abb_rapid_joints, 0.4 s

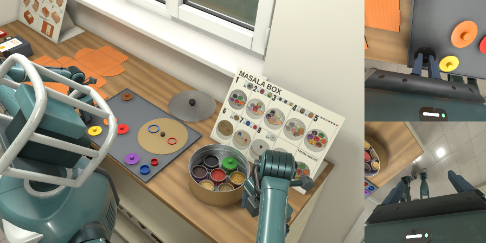R joints 115 49 -92 98 -71 105 -129, 442 -237 290, 0 0 -100, 0 -100 0, 110. L joints 58 118 -88 105 99 -60 7, 192 597 39, 0 -1 -100, 37 -93 1, 15. Torso joints 398. Base. Camera 86 -553 1035, 31 65 -69, 90 -43 0
T_ROB_R: MoveAbsJ [115.2,49.3,-91.6,98.4,-70.8,104.6,-128.6], vmax, fine, tool0;
T_ROB_R: g_MoveTo 110.0;
T_ROB_L: MoveAbsJ [57.7,118.0,-88.0,105.3,98.6,-60.3,6.6], vmax, fine, tool0;
T_ROB_L: g_MoveTo 14.6;
Set_torso [398.4];
Set_base [0.0,0.0,0.0];

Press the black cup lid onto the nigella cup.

T_ROB_R: MoveAbsJ [115.3,49.2,-91.6,98.2,-70.7,104.8,-128.7], vmax, fine, tool0;
T_ROB_L: MoveAbsJ [58.2,117.1,-76.4,113.2,97.6,-70.5,17.9], vmax, fine, tool0;
T_ROB_L: g_MoveTo 0.0;
Set_torso [397.1];
